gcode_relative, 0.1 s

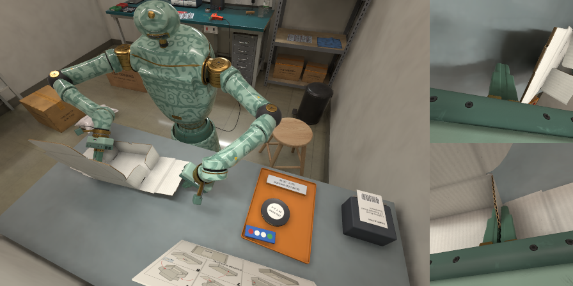R 605 -135 840, 79 15 -60, -1 -97 -26, 2. L 570 264 859, 0 -58 -81, -1 -81 58, 0. Base. Camera 886 515 1534, -61 -24 -75, -34 94 -3

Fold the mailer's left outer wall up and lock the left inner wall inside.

T1 G91 G1 X-0.2 Y1.6 Z-0.3 A-2.2 B-0.2 C0.4 S0.0
T2 G91 G1 X-0.2 Y-2.9 Z2.1
